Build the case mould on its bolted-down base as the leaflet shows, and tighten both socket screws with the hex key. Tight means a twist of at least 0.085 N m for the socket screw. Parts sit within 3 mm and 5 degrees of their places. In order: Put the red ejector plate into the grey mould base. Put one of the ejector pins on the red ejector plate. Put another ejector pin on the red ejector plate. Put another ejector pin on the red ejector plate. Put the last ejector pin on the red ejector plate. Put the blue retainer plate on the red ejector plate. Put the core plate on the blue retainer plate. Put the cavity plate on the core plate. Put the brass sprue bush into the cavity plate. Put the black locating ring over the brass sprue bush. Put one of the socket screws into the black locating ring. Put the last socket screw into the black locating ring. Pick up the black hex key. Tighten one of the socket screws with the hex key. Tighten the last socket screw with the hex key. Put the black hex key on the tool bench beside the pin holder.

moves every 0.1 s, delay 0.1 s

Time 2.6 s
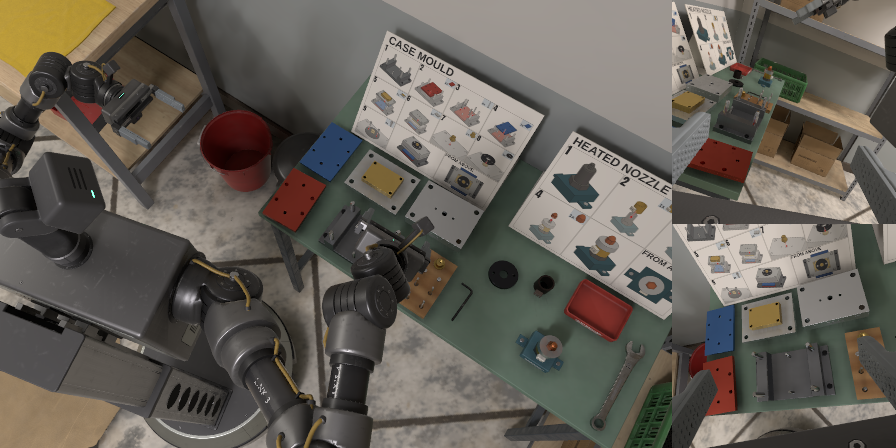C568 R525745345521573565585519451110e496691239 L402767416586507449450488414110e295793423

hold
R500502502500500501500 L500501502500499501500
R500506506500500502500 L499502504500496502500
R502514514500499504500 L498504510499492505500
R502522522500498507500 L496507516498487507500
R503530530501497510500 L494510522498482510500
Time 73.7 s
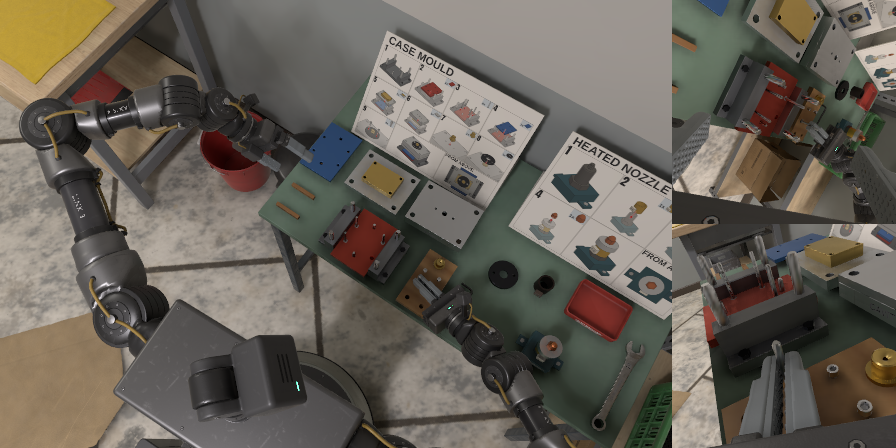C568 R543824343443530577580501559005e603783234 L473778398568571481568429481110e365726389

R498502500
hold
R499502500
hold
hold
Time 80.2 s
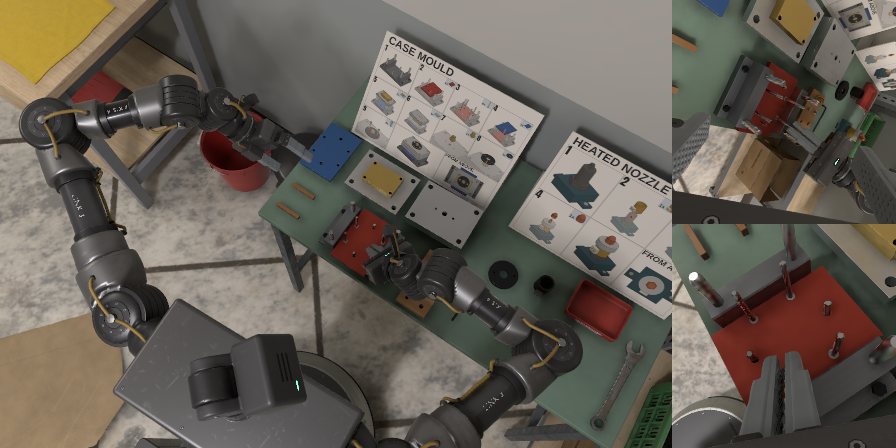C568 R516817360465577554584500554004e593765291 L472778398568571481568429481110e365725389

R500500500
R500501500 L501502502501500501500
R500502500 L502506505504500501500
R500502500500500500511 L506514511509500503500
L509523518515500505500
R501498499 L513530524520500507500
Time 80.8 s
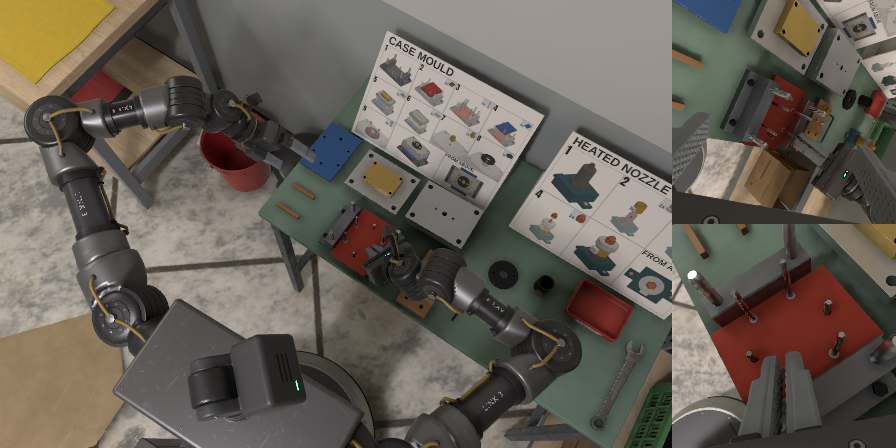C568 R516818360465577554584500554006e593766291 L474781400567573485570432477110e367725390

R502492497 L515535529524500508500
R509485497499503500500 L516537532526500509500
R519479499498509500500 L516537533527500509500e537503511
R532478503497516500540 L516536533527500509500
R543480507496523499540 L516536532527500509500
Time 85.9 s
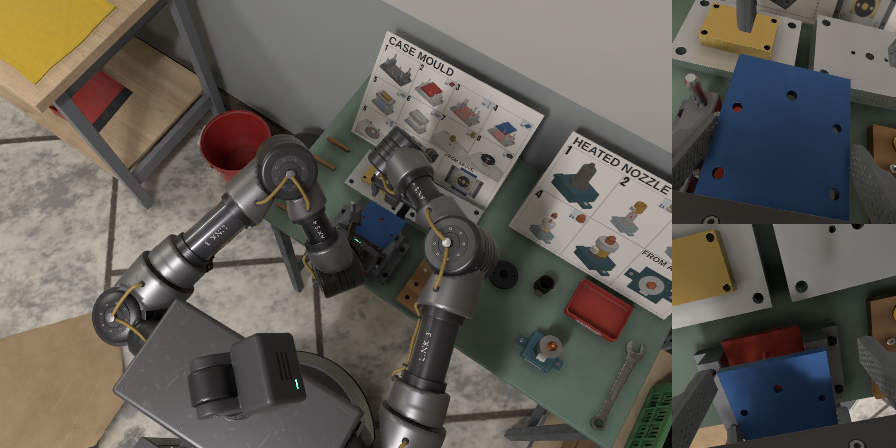C568 R531803382499600497582500442110e548718325 L517811368542570558581500442101e475716363

R494506501
R498503500
hold
R500500500
hold
hold
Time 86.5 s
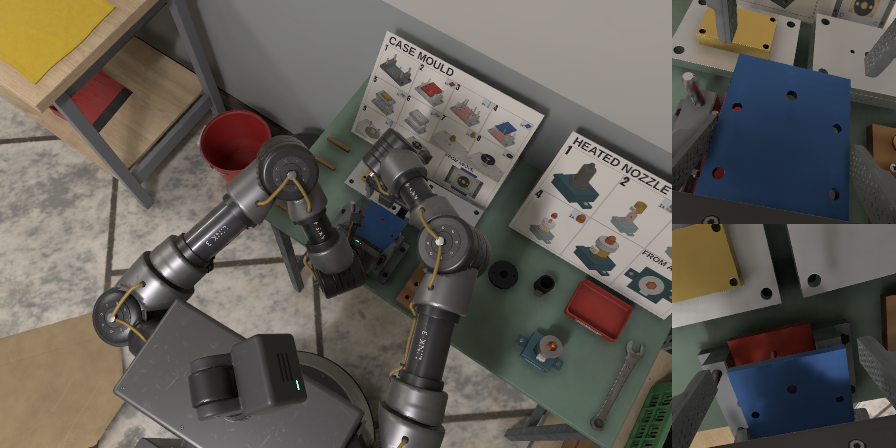C568 R528807383498600497581500442110e546721327 L517811368542570558581500442101e475716363

hold
R499505498
R498510497
R497513496
R498512497
R498508498
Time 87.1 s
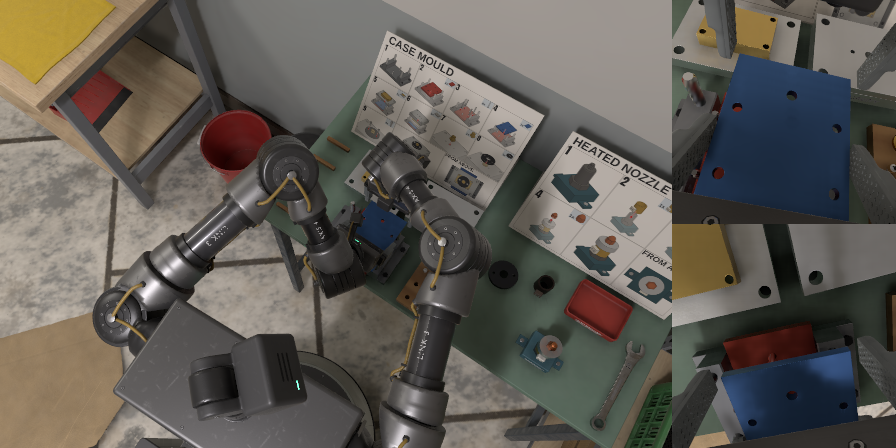C568 R527811382498600497581500442110e547723327 L517811368542570558581500442101e475716363

R499502499
hold
R500499500500500500460
R500500500500500500460
R500500499500500500460
R500500499500500500460
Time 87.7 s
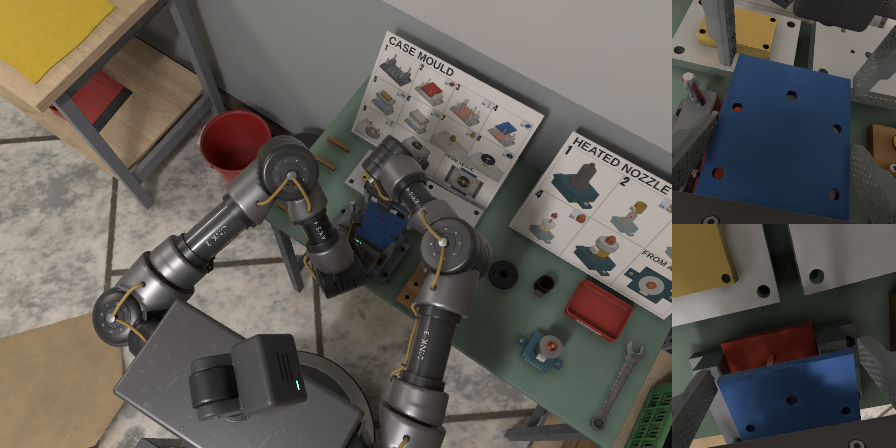C568 R527812381498600497581500442107e547724327 L517811368542570558581500442101e475716363

R500499499500500500490
R499499500500500500490
R499499500500500500490 L499500500500499500510
hold
L500500500
hold
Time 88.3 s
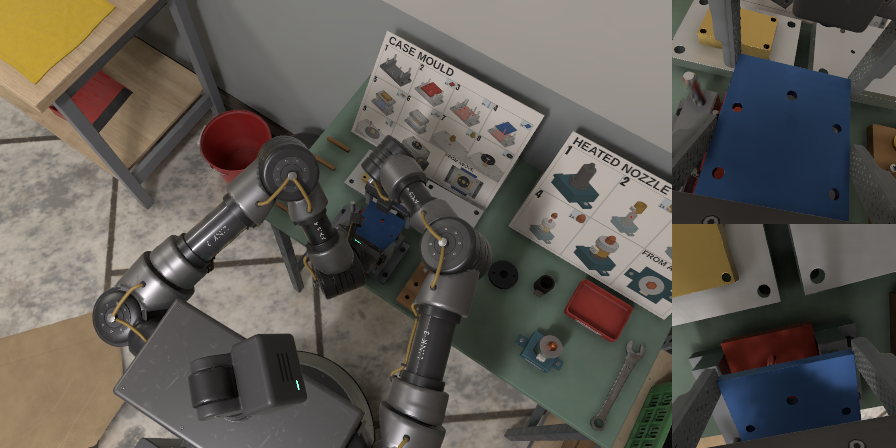C568 R527812381498600497582500442101e547724327 L517811368542569558581500442107e476716363

L500500499
L497500496498500502500
L493500491495501504500
L487500483491500506500
L483501475487500509500
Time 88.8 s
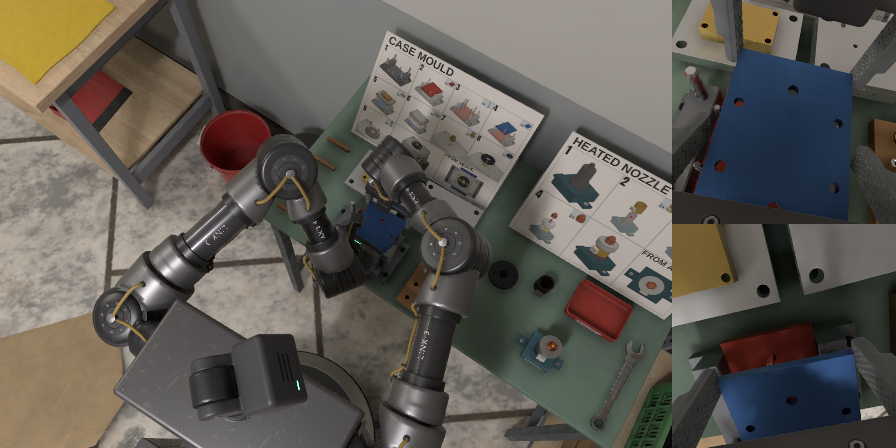C568 R527812381498600497581500442101e547724327 L516811366540572556581500442110e474715364

L481501471485500511500
L481500472485500511500
L484500478488500508500
L490500486492500505500
L495501493496500503500
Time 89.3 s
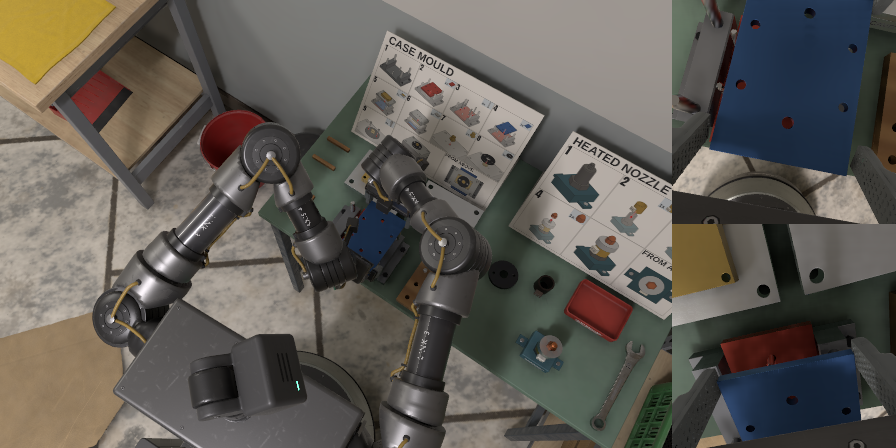C568 R527812381498600497581500442101e547724327 L507811354527589538581500442110e468712369

hold
hold
L500500500500500500460
L500500500500500500460
L500499500500500500460
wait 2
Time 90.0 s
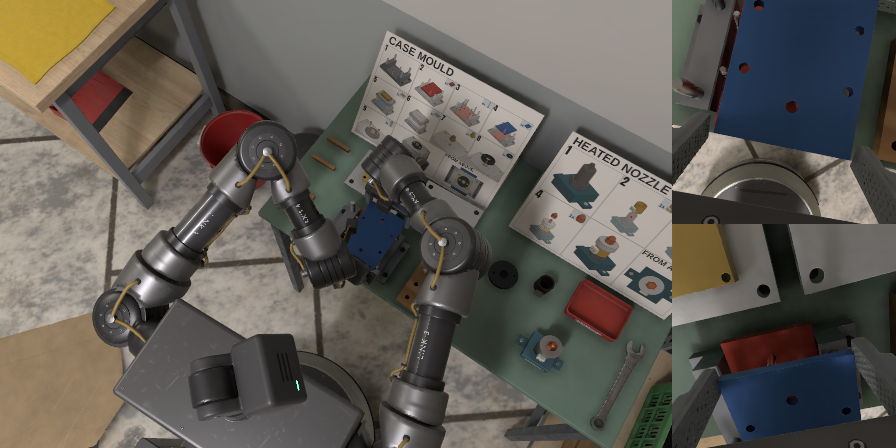C568 R527812381498600497581500442101e547724327 L506812352524591534581500442110e467712370

L500500500500500500460
L500500500500500500490
L500500499500500500490
L500500500500500500490
R498497501 L498498501
R496495503 L495496503
R491497506 L491498506
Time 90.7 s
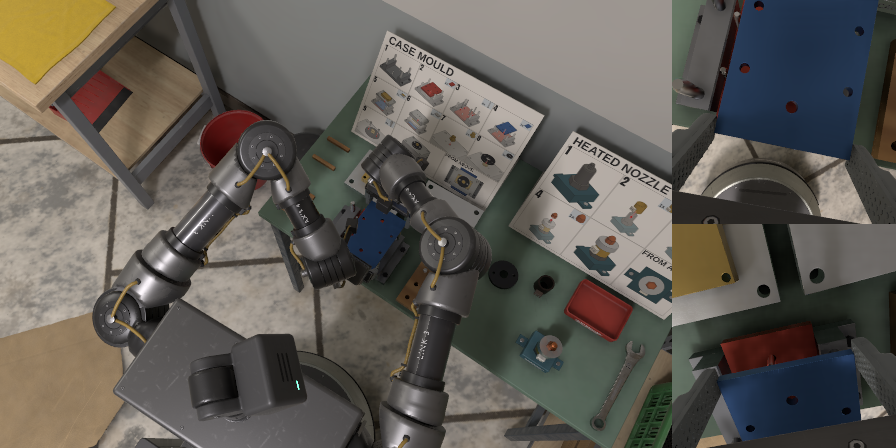C568 R527812381498600497581500442101e547724327 L506811352524591535581500442101e467711370

R488501508 L488502508
R490506506 L490506506e494502506
R496507503 L496507503
L500505500
hold
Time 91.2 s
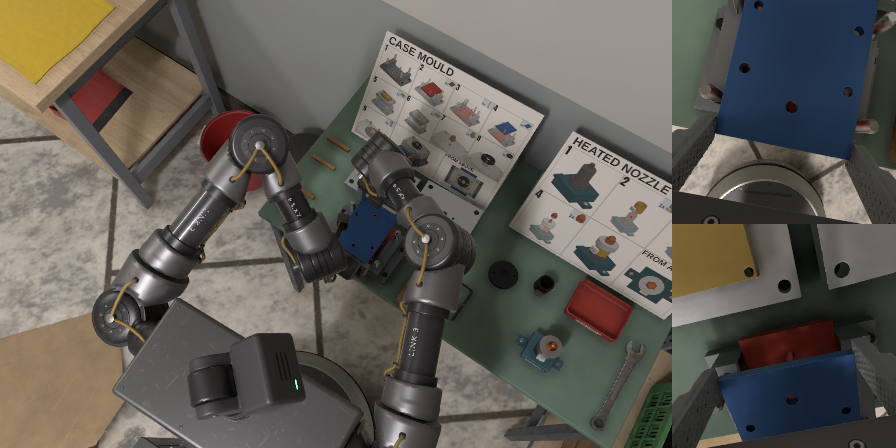C568 R522813384498600497581500442101e541726329 L502813355525591535581500442101e464712373

hold
hold
hold
hold
L500500499
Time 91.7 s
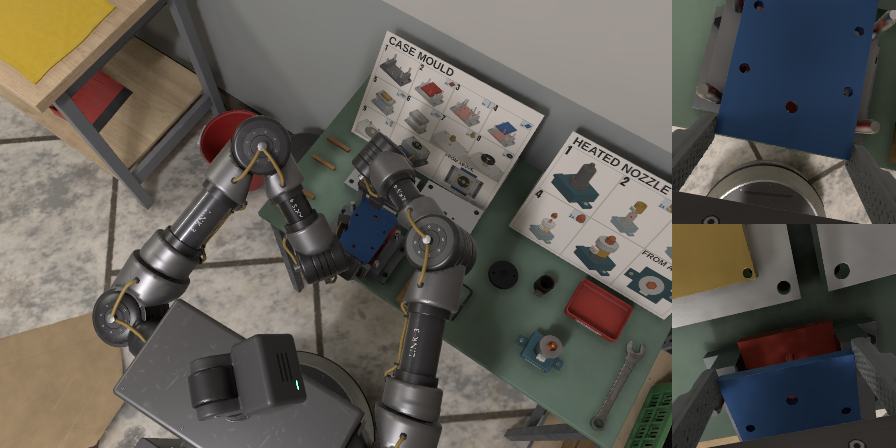C568 R523814384498600497581500442101e541727329 L502813355525590535581500442101e464712373

R500500499 L500501499
R500501499 L499502499
R500503499 L499504499
R500505499 L500506499
R500509500 L500510499
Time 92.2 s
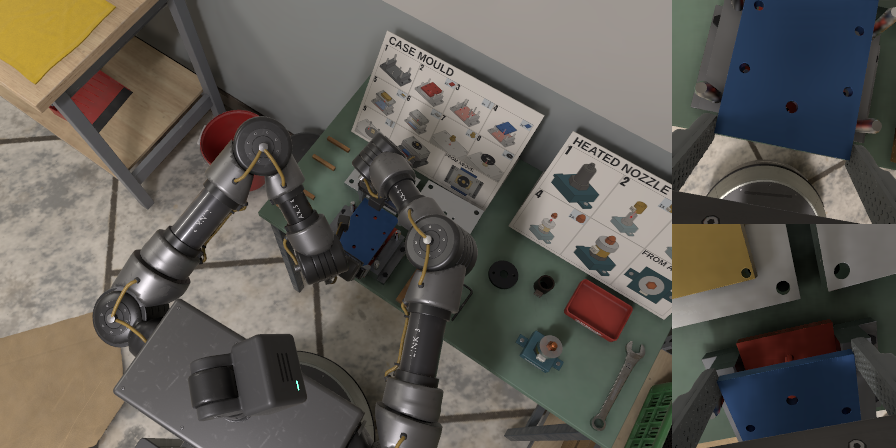C568 R523815384498600497581500442101e542727329 L502814355525590535581500442101e465713373

R500515500 L500516499
R500518500 L499519500
R500518500 L499519500
R500516500 L500517500
R500515499 L500516499
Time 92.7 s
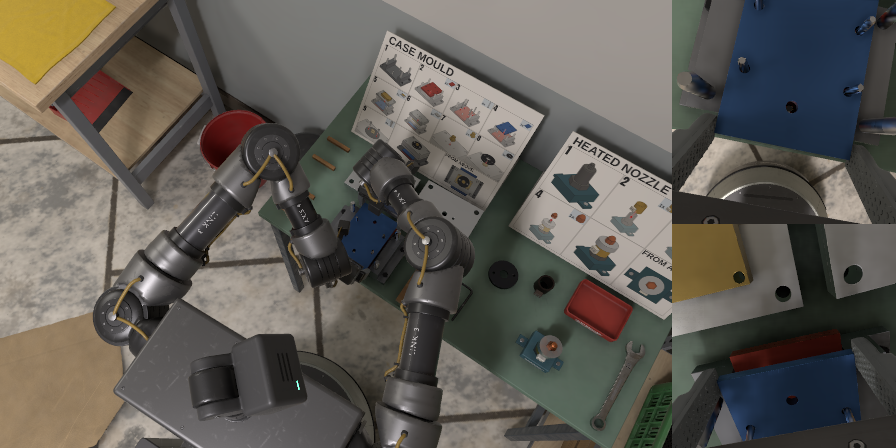C568 R523822384498600497581500442101e542733330 L502822355525590535581500441101e467721374

R500512499 L500513499
R500509499 L499510499
R500506499 L500507499
hold
hold
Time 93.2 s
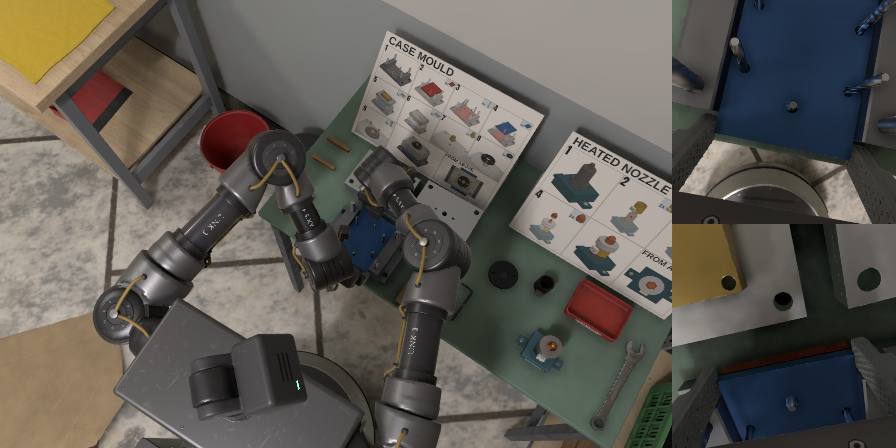C568 R523829384498600497581500442101e541737330 L502828355525590535581500442101e469727374

hold
R500501500500500500510 L500501500499500500510
hold
hold
R500500500
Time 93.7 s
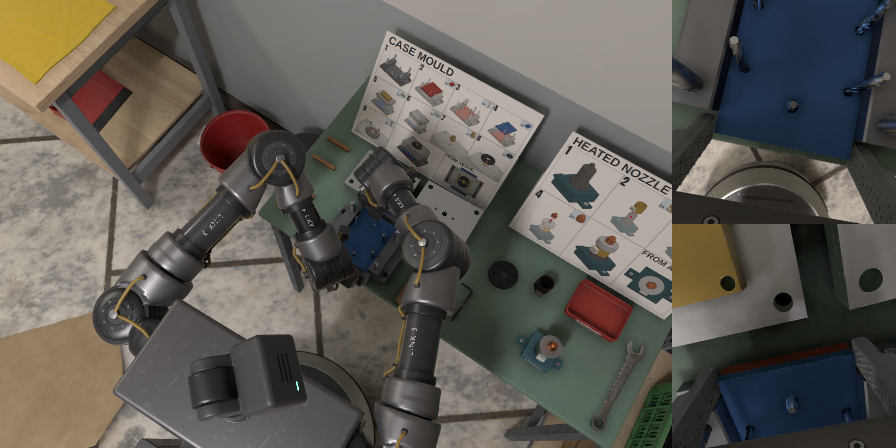C568 R523829384498600497581500442109e541737331 L502829355524591534581500442110e468727374

hold
hold
R500496500 L499496499
R500490501 L499490498
R502479502 L498478497
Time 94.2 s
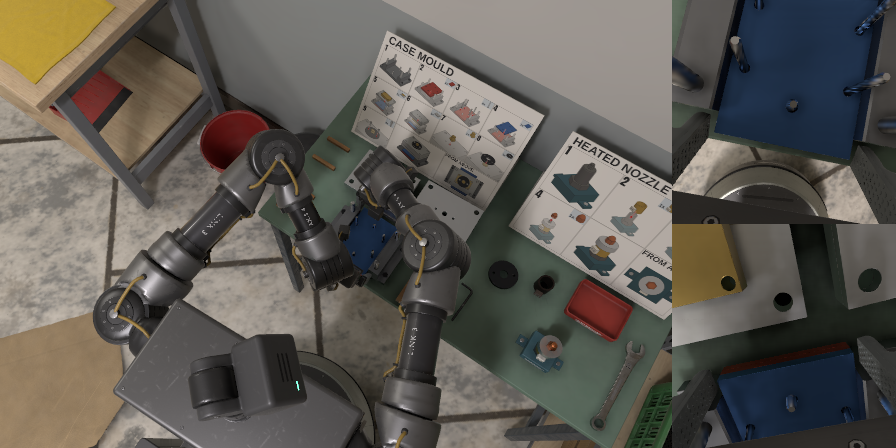C568 R523828384498600497581500442110e541737330 L502828355525591534581500442110e468727375

R503466504 L496465495e495465493
R512460503502500502500 L498458499501505499474
R524464500505500507500 L502460509501513497500
R538477495508500512460 L508471521500521495500
R548491492511500515460 L514483532500527494500
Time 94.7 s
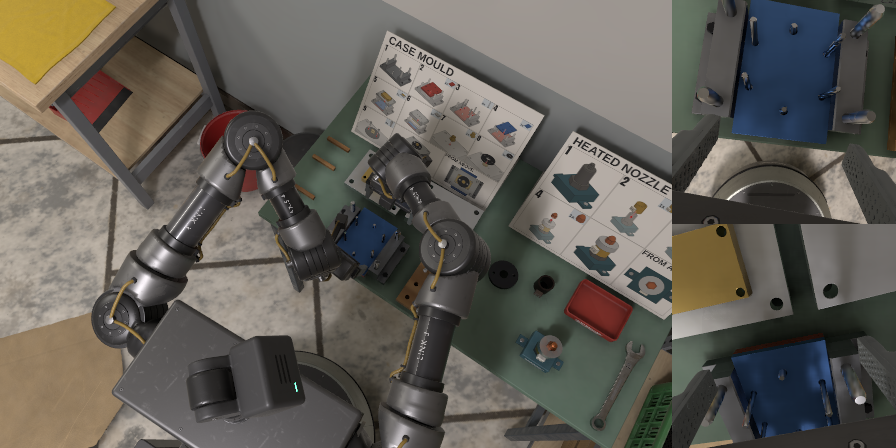C568 R530812385492600502581508442110e548727327 L501810356531590532574498432089e461712375

R551501489512501516460 L516492537500529493500
R552502487512501517460 L516494541501529492500e425532539
R550500486513500517467e561516449 L516495543501529492500e431530528
R551500485513500517500 L516497547501530492500
R552500486513500517500 L517498550501530491500
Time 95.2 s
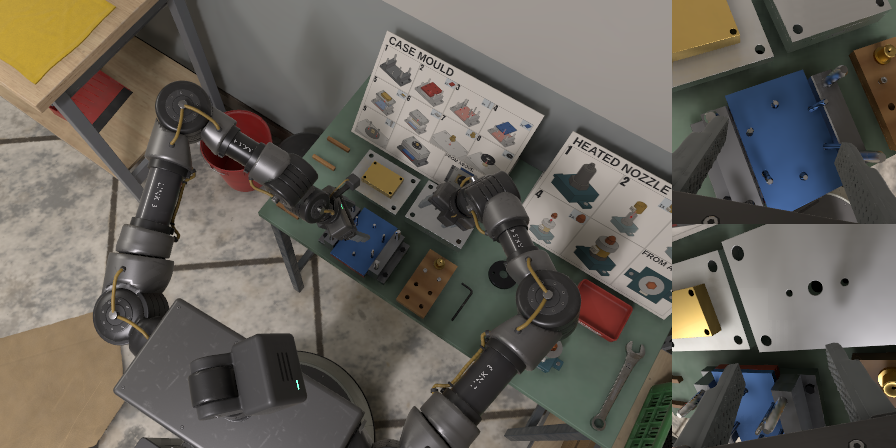C568 R556811379465591524574543447060e585731304 L510806376553584510530493405084e426722395

R552501487513501517500 L518501550501529491500
R550500487512501517500 L517504548501529492500
R546499487511500515500 L515507544501530492500
R538498490510500512500 L512510540501530492500
R525499494507500508500 L511514536501529492500
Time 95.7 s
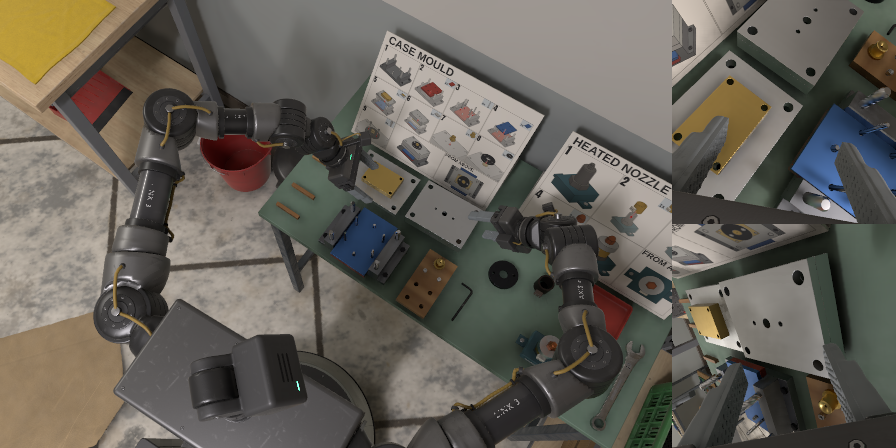C568 R581811372442570541557571459060e601742283 L518807401561576480477494403084e415734399

R514500496503500505500 L510519529501526493500
R505501499501500502500 L511524521501521494500
R501501500 L511524511501514496500
L509519502501506498500
L505512498
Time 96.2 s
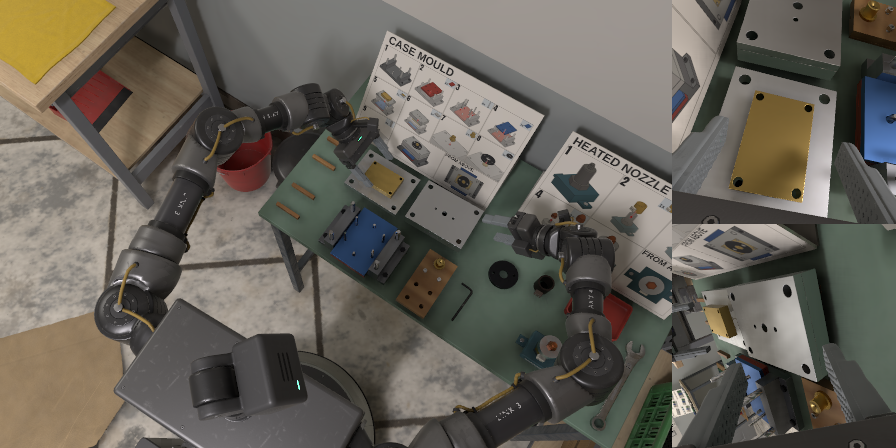C568 R587811371438564544552577463060e602746280 L524818412557571459442499418084e435744396

L502506498
L500502499500500500500
L500501500
hold
hold
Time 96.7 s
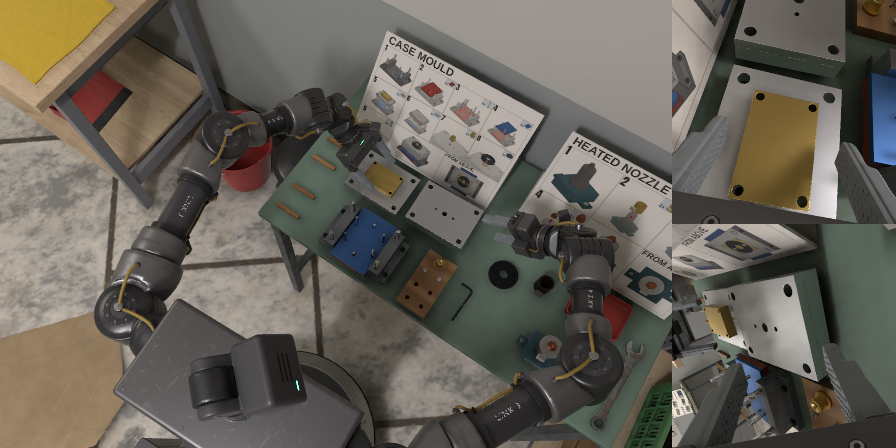C568 R586811371438564544553577463060e602746281 L525821411557571459442499419084e437747395

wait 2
L501502499
L502506499
L503511498
L504514498
L503513498
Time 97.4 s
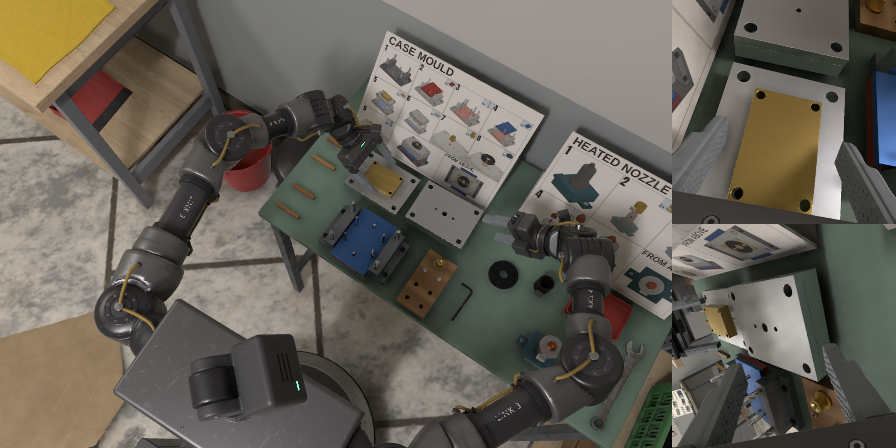C568 R586811371438564544553577463060e602746281 L525823411557571459442499419084e439749394

L502509499
L501504499
hold
hold
L499500500500500499460
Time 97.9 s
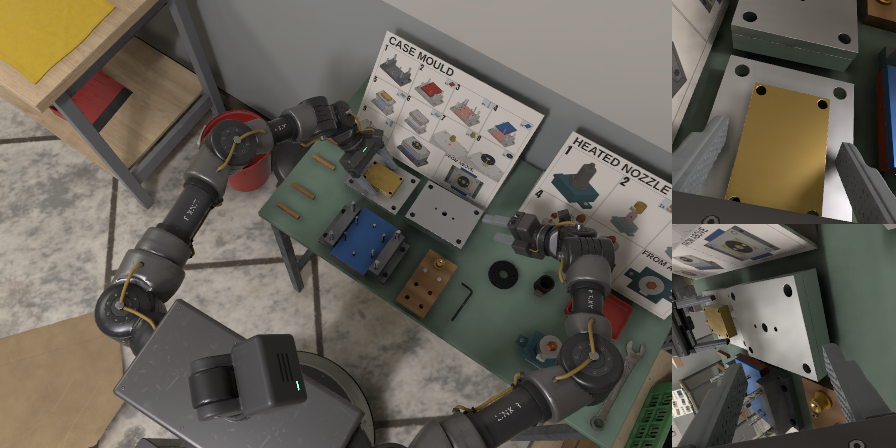C568 R586811371438564544553577463060e602746281 L526827410557571459442499419084e440752393

L500500500500500499460
L500500500500500500460
L500500500500500500460
L499500500500500500460
L499500500500500500490
L499499500500500500490
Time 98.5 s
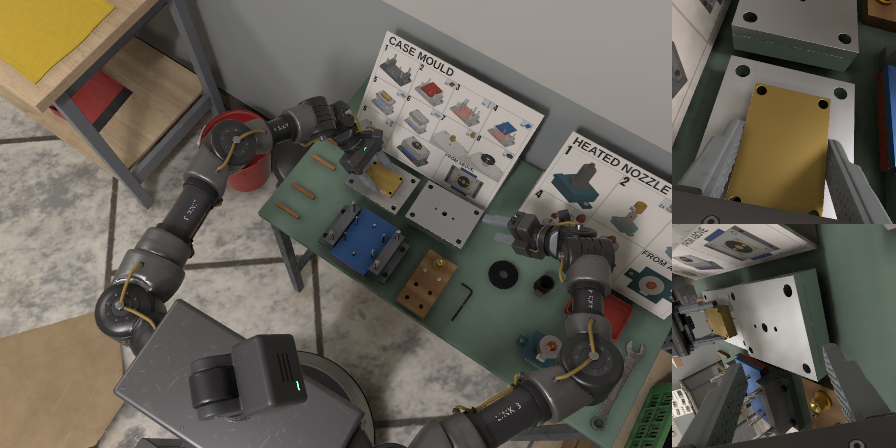C568 R586811371438564544552577463060e602746281 L526827410558570459442500419061e440752393

L500496500500500500490
L500490500
L500479500
L500466500
L500452500
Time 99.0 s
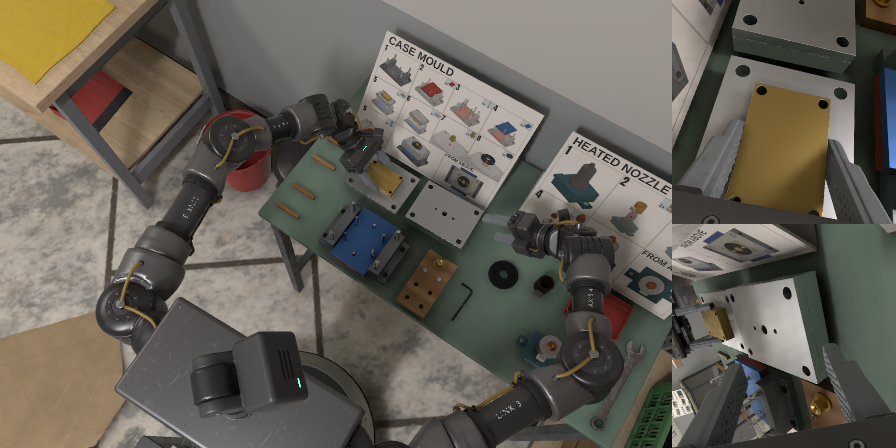C568 R587811371438564544552576463060e602746281 L526826410557571458442499419061e439750394

L497442497
L494445487
L491456474
L487474459
R499498498 L485485452
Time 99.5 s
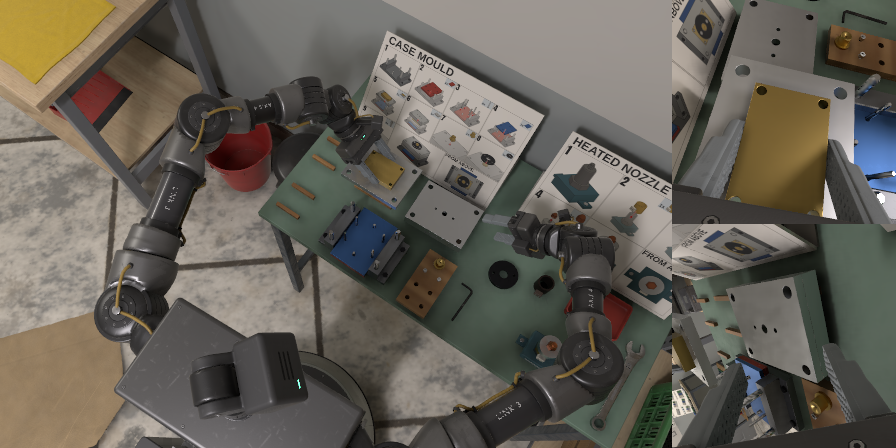C568 R587811371438564544552577463060e602746281 L524803403557571459442500418061e430734396

L482493448
L483494449e475497503
L484494452e479494502
L486494456
L488497465
